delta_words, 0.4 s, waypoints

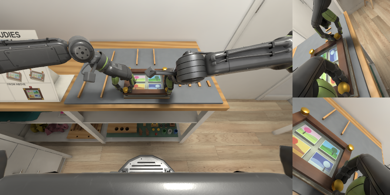R 99 383 327, 1 100 -1, 1 1 100, 20, tips 15 30 124, 23 65 125, 6 64 124, -10 43 56, -22 42 51. L -95 385 327, -2 100 0, -97 -2 -24, 18, tips 15 -31 124, 24 -63 125, 7 -65 125, -10 -43 56, -22 -42 51. Base. Head 0 54. Camera 456, 0 81 59, 100 0 0

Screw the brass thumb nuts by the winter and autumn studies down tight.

R left 1 away 2 cw 44 tipright 1 close 15t502510498i499496499m500497499r500500500l500500500 L away 3 cw 44 tipright 1 close 15t499490497i499504499m500506498r500500500l500500500 B500500500 E501500
